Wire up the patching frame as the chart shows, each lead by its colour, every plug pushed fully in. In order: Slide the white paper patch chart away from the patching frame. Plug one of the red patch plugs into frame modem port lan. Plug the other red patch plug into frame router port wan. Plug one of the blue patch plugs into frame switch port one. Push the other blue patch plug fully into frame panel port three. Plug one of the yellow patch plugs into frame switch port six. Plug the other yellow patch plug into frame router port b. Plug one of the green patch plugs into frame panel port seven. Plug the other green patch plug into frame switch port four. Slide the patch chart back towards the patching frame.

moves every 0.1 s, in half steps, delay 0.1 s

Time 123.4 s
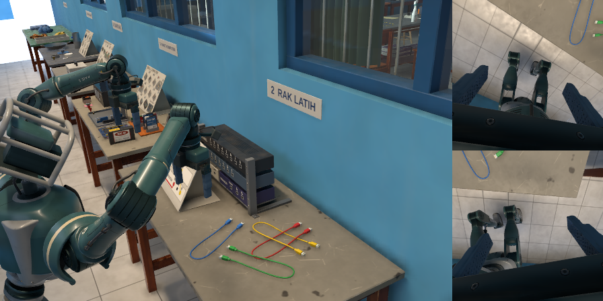C524 R468647506501600501570500429110e443618439 L407631591501600500571500429110e336601584

hold
B501501499
B505505497
B511510494
B517515490
B522520487
B527524485
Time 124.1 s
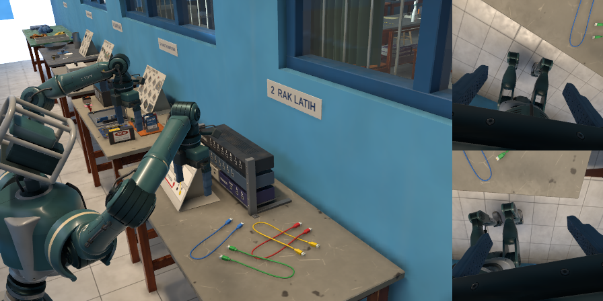C524 R468647509501600501569500428110e442618443 L408631596501600500569500428110e338601590

B531527483
B534530481
B538533478
B540535477
B541536477
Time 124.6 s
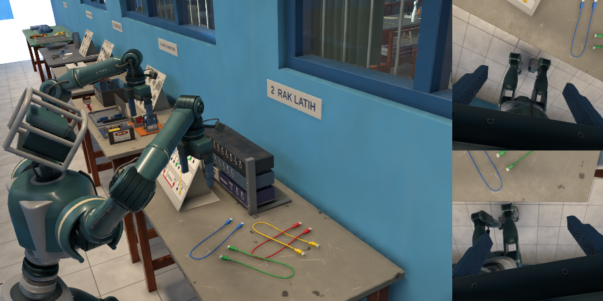C524 R470647523501600501564500423110e439618460 L416631614501600500564500423110e345601613

B542537476
B541536476
B540536476
B540535477
B537533479
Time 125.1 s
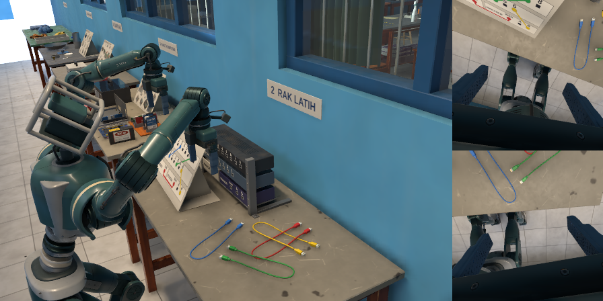C524 R474647542501600501557500418110e438618481 L428631637501600500557500418110e357601642

B534530481
B530526483
B526523485
B521519488
B515514491
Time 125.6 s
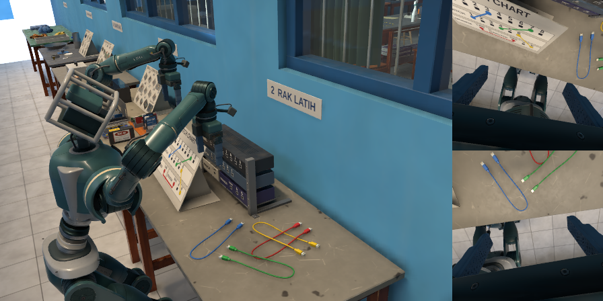C524 R478647556501600501551500414110e438618498 L439631654500600500552500414110e369601664

B510509494
hold
hold
hold
hold
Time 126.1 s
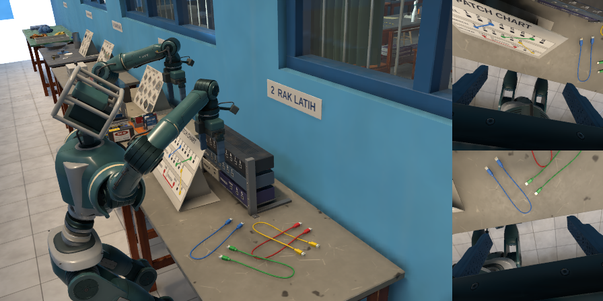C524 R479647560501600500549500413110e438618503 L442631659500600500550500413110e372601670

hold
hold
E513512
E535532
E555551
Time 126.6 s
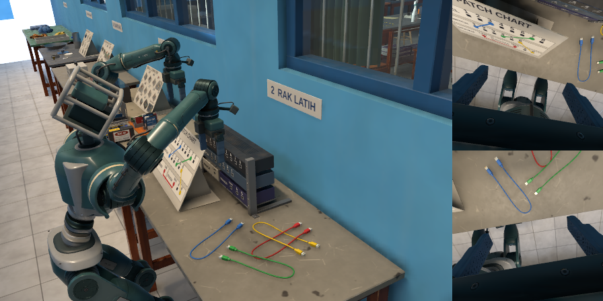C524 R479647560501600501549500413110e438618502 L442631659501600500550500413110e372601670

E557554
E540538
hold
hold
hold
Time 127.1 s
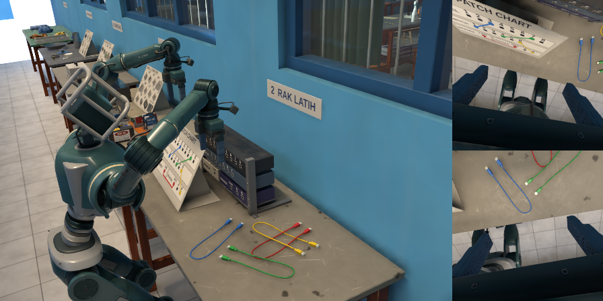C524 R479647560501600501549500413110e438618503 L442631659501600500550500413110e372601670

hold
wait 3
L502502496498500499500
L505504489494502499500
L509508480487504498500
L516512472481504498500
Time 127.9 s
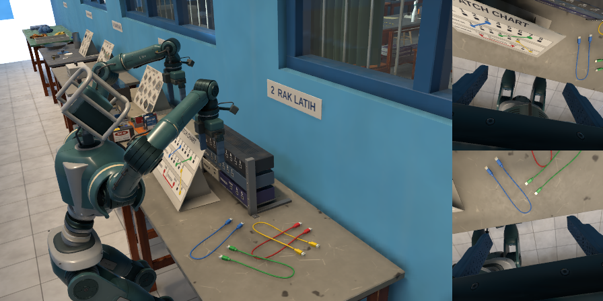C524 R479647560501600501549500413110e438618503 L443632657501600497549497413110e372601670

L518514462476504495500
L522514450468504493500
L522510440461504494500e511514523
L524504432453504495500e515518525
L525496425447502495500e516522532
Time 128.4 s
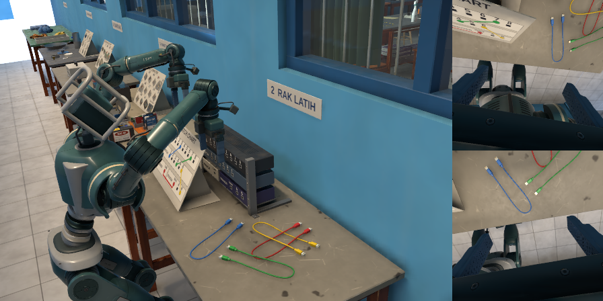C524 R479647560501600501549500413110e438618503 L448635644504595469545470416110e375604675

L525486421440500496500e518528537
L523470420435496498500e517530539
L522454422428494503500e517536544
L522436431421490507500e518540546
L525418448417486511500e516546550
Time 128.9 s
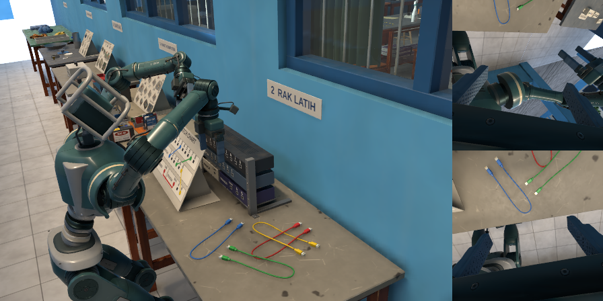C524 R479647560501600501549500413110e438618503 L454627624507561421547428448110e380611684

L527402471412482518500e513550551
L533392496408480525500
L539390525407478533500
L548392556407478542500
L555404588406480548500
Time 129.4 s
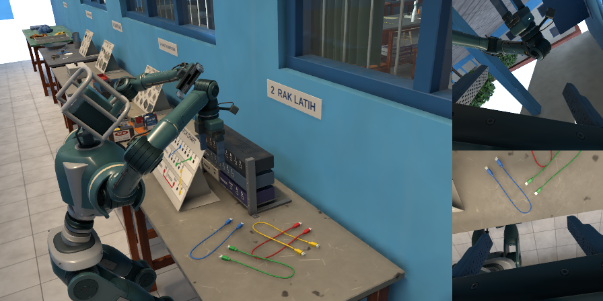C524 R479647560501600501549500413110e438618502 L463601622519488402567429521110e384625697

L563426614405482554500
L569454637405484563500e494570544
L571486652407490569500
L568520654410496572500
L562554649413504576500
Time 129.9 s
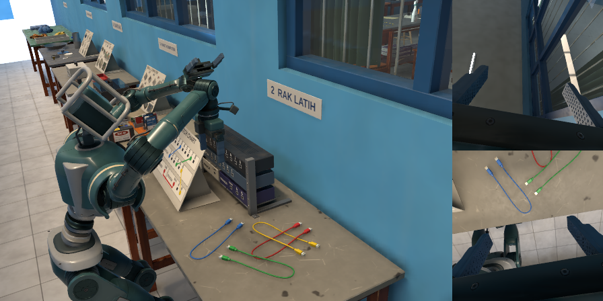C524 R479647560501600501549500413110e438618503 L481588655554439442579513560110e384643709

L555584635416510577500
L552606609418516583500
L557610563431520584500e499544511
L562606523443522581500e520518494
L561602498449520580500e527498486
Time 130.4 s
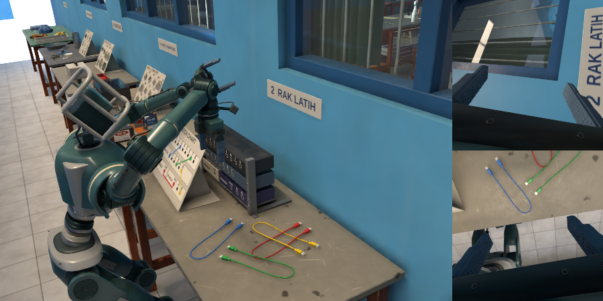C524 R479647560501600501549500413110e438618503 L496612682589465470540591512110e380660716

L549600486453516580500e528490483
L530596479455514580500e529488481
L514594471456514579500
L499590466457512577500
L485582462459512576500
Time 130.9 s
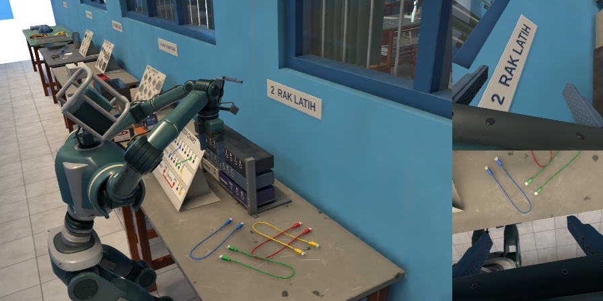C524 R479647560501600501549500413110e438618503 L505638677590517460469590469110e387659712

L472572458463510573500
L463562458466510570500e527498480
L455554459471510570500e526500477
L447546462474508568500e525496481
L444534464479508563500
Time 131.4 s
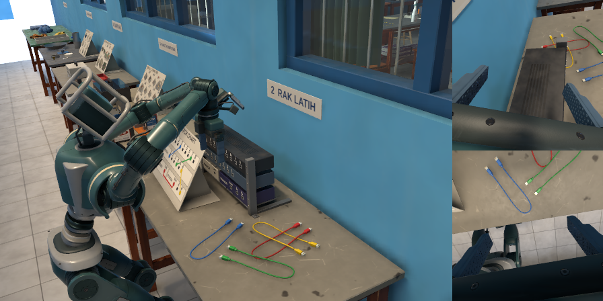C524 R479647560501600501549500413110e438618503 L496655666561553441421538452110e394658706

L442528468480508559500
L444522473485508555500
L445514476489510550500
L445508480491510547500
L450504485494508541500
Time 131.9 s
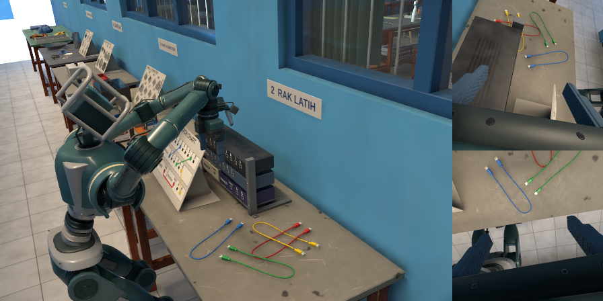C524 R479647560501600501549500413110e438618502 L481661658525566429411487457110e398656702

L454502489495508538500
L460500490497508534500
L466498493498506528500e515502487
L470496497500506524500
L476498500500506518500
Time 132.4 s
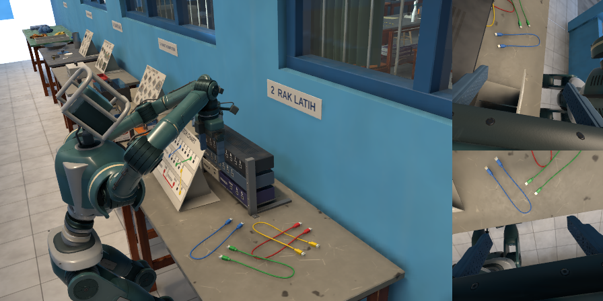C524 R479647560501600501549500413110e438618502 L470661656499567426417458463110e401655699

L481498498500504513500
L487500498500502509500
L494500499500502504500
hold
hold
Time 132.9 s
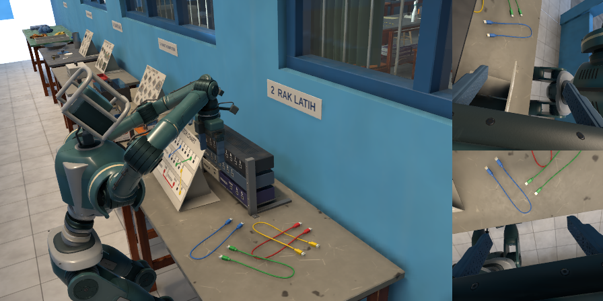C524 R479647560501600501549500413110e438618503 L466661656491567426420450465110e402655698

L507508503500500500460
L513522504500500500460
L508540502499500502460
L496550498500500500460
L490544497500500500460
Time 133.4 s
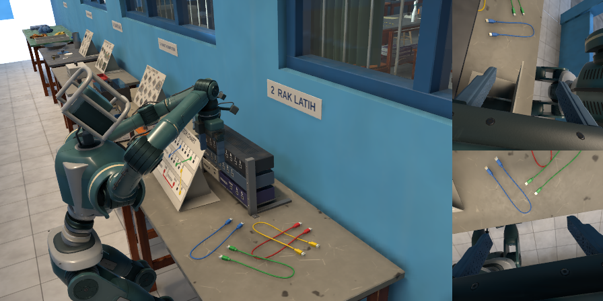C524 R479647560501600501549500413110e438618503 L468667656490566426421450466083e403657697

L489528495500500500465
L493512497
hold
hold
hold
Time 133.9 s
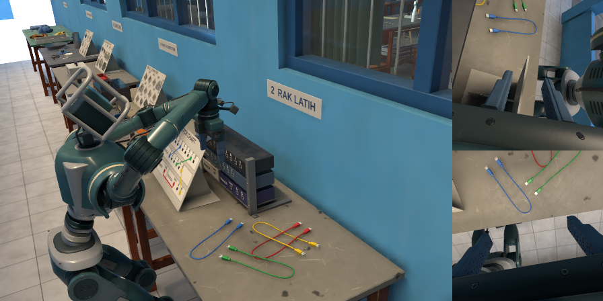C524 R479647560501600501549500413110e438618503 L466672655490566426421450465044e401662701

L489520495
L480540491
L476546491
L477540491498500499486e475526524
L484530492e481514517
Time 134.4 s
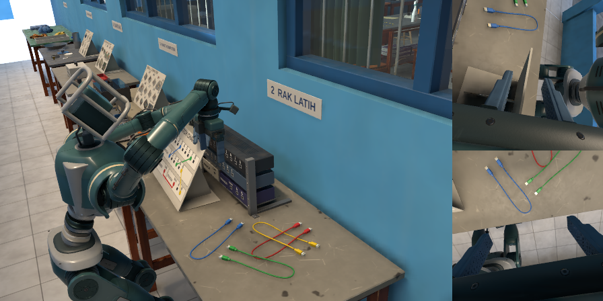C524 R479647560501600501549500413110e438618503 L462680654490566426421450466043e398667705

L491520496500500500500e491510509
L496510498
hold
hold
L500500500500500500470
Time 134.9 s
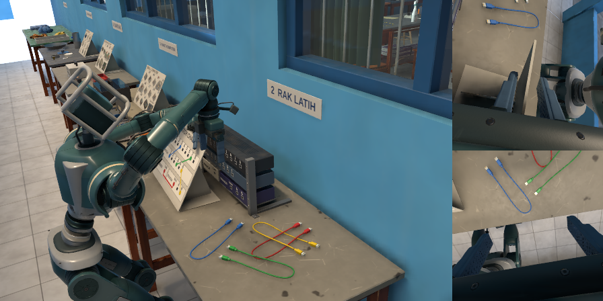C524 R479647560501600501549500413110e438618502 L460683653491566426421450466030e395670707

hold
hold
hold
hold
hold
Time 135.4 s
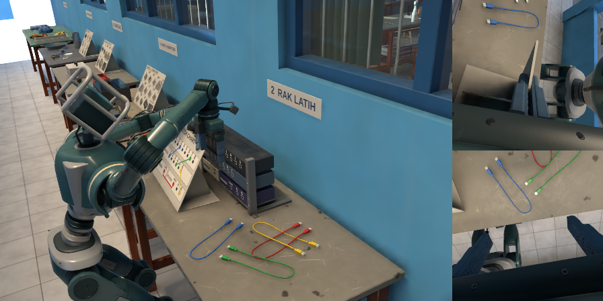C524 R479647560501600501549500413110e438618502 L460683653491566426421450465003e395670707

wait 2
L488498503500504500500
L474498508500510500500
L452498517500518500500
L432498525500526500500
L410498535500528500500
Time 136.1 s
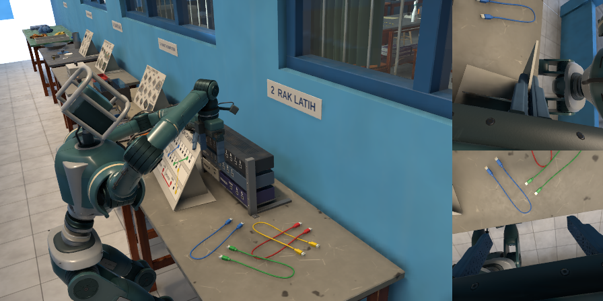C524 R479647560501600501549500413110e438618502 L455683654486566426418450471003e393670709

L397498539500528500500e442506537
L392500541499528502500e436506536
L390498540499528502500e433506532
L390498540500528500500e433502530
L392498541502528501500e435502524
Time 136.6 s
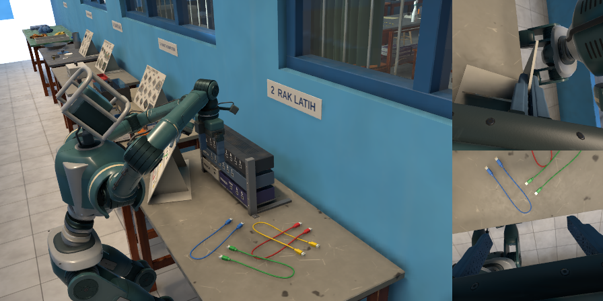C524 R479647560501600501549500413110e438618502 L428683664468566432414450492003e377673718

L397498539501530503500e429482524
L405498537501530503500e425446517
L421498531502528501500e433422510
L440498524502524501500e451424501
L460498519500520500500e469440496
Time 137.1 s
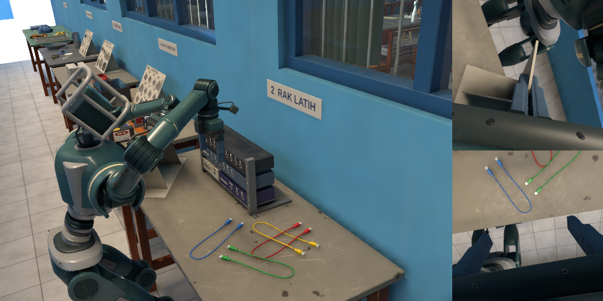C524 R479647560501600501549500413110e438618502 L403683674452566443415450515003e358664724

L476498513500514500500e482460496
L488498506e495482497
Le498494499
hold
hold
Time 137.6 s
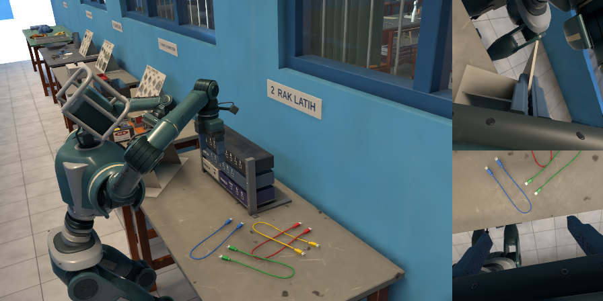C524 R479647560501600501549500413110e438618503 L396683677446566448416450523003e353655723

L500500500502500501531
hold
hold
L500500500500500500500
hold
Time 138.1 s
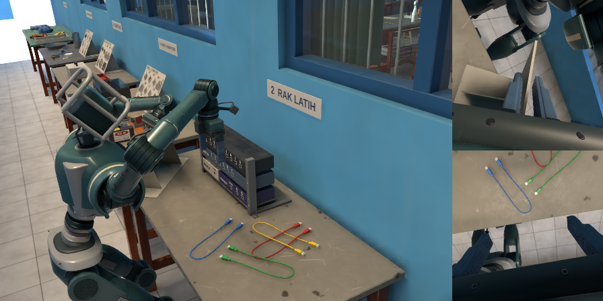C524 R479647560501600501549500413110e438618503 L396683677446566448417450523021e353655723

hold
L502498501
L507488499e506486496
L515476496e515470492
L523460493e520452485
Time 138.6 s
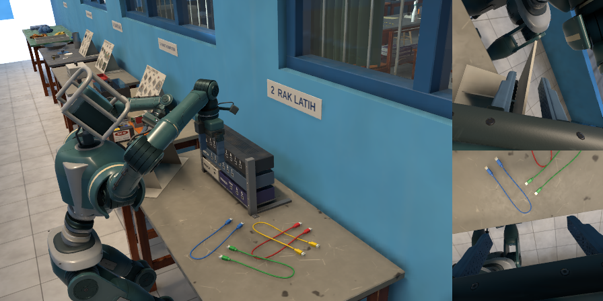C524 R479647560501600501549500413110e438618503 L397682677446566448416450523034e354654723

L528450493e524438478
L524450496499500493500e514446480
L519460502496500485500e497466488
L507472512493500472500
L499480520490500462500
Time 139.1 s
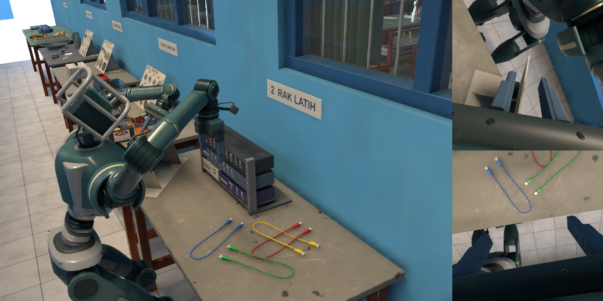C524 R479647560501600501549500413110e438618503 L403670676450568447414455524034e357642718

L493484523487500454500
L492486525487500454500
L494488522490500462500
L497490516492500470500
L498496508496500485500
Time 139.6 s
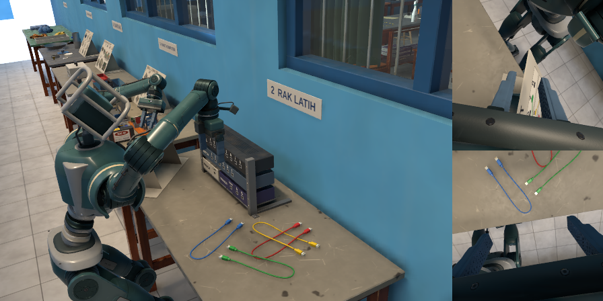C524 R479647560501600501549500413110e438618503 L402666682477576439404492527034e343647721

L499498502498500495500
L500500500
hold
hold
R500500500502502501500
R503502504506506501500
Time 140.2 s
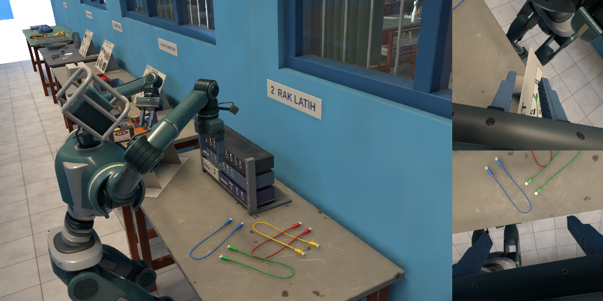C524 R479647560501600501549500413110e438618503 L402665683483576438404500527034e340648722

R503502508514512502500
R506504512521518503500
R508502515528524507500e494516480
R510500520535530510500e492520474
R512496526544538514500e495528469
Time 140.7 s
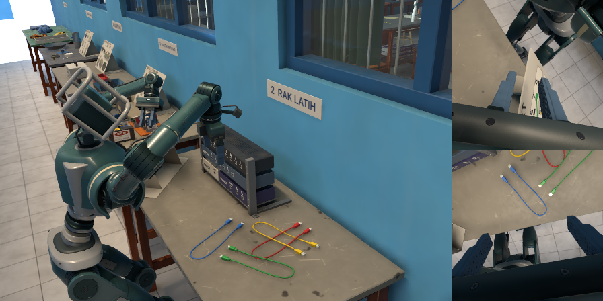C524 R481648563498598519535518408110e438621499 L402665683483576438404500527034e340648722

R517490528550544520500e497536465
R523482531555548524500e498542463
R528474534560554531500e499548464
R534462532567556541500e500556462
R543452525572558552500e502564463
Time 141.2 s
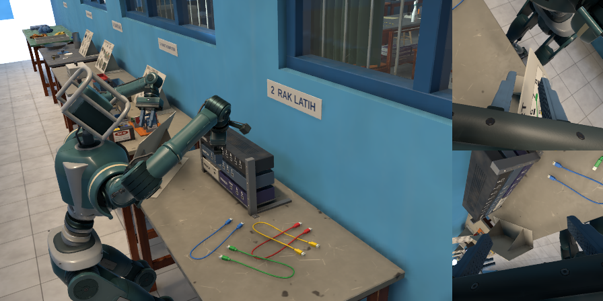C524 R487643571497576565486564425110e437631491 L402665683483576438404500527034e340648722

R554442517578558564500e505568467
R565436507582554575500e509576471
R577434492584550584500e513578477
R590440479586544594500e517582484
R602448467591536606500e520582492
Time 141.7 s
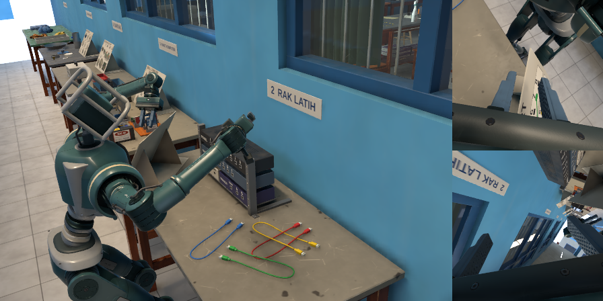C524 R504627572511513599419559501110e439649483 L402665683483576438404500527034e340648722

R613466459595526612500e525586499 Le499494497
R624492455596518619500e530588508
R627520461595510621500e536586517
R629552471596502624500e538582527
R623578492596494624500
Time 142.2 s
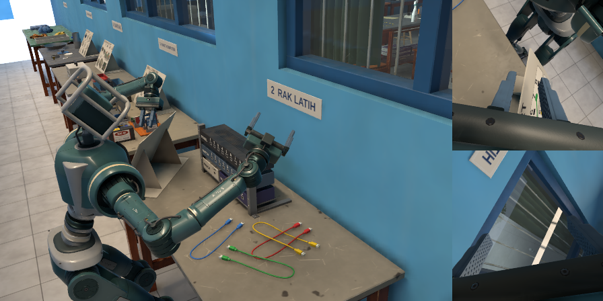C524 R535625561548460578420443520110e446671483 L402665683483576438404500527034e340647721

R613606519595490625500
R595628548591488625500
R571642574583488624500
R550646590570490618500e540540559
R530644594556496609500e541526562
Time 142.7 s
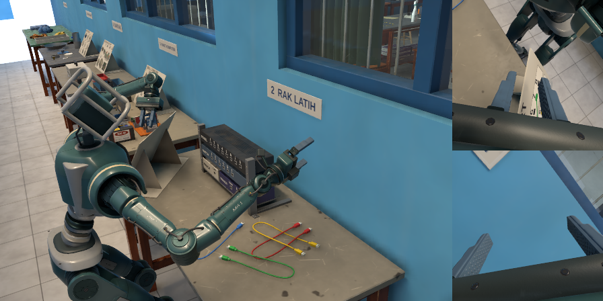C524 R560657572581481556518418446110e457689496 L402665683483576438404500527034e340647721

R515630580540504597500e534516554
R504618557522508584500e530506548
R497602534508510572500e524498538
R491590518498512564500e520494532
R484580510493510556500e519492529
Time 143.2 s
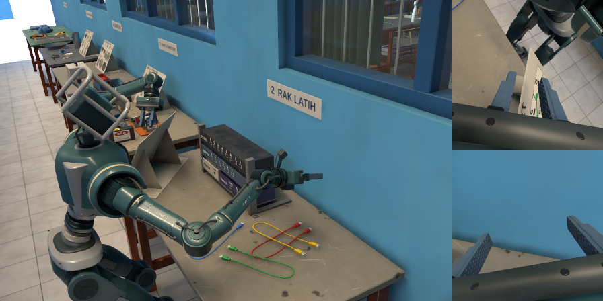C524 R563689588579533552561470426110e466693510 L402665683483576438404500527034e340647721

R479566503489508550500e517490526
R473558500489508546500e516488523
R471548501489506541500e514488522
R471540501489504537500e512490521
R471530500490504531500e510488516
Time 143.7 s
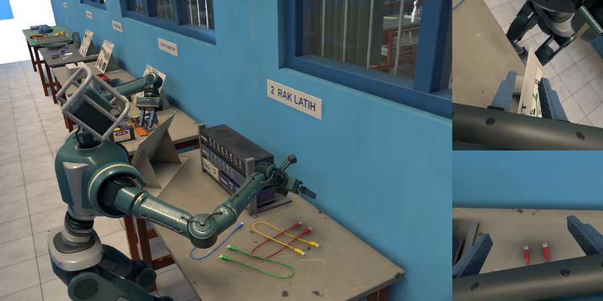C524 R556705590560567542563492423110e470690516 L402665683483576438404500527034e340647721

R473524500492502525500e509490513
R476518500492502521500e507494512
R480514499494502517500
R487508500497500512500
R494504499497500505500
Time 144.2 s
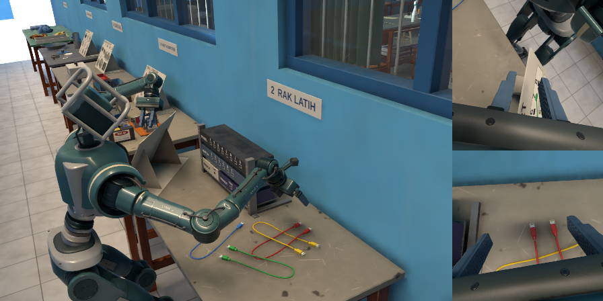C524 R550710589546581536562499422110e472688520 L402665683483576438404500527034e340647721

hold
R500500500499500502500
hold
hold
R500512500501500498460
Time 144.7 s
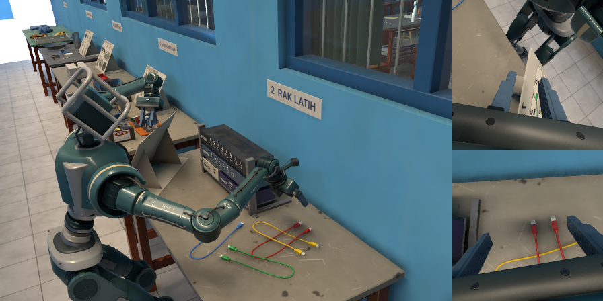C524 R549710589544582536563500422110e473688521 L402665683483576438404500527034e340647721

R500528500501500498460
R498552499500500500460
R498568499500500500460
R498574499500500500460
R500566500500500500460
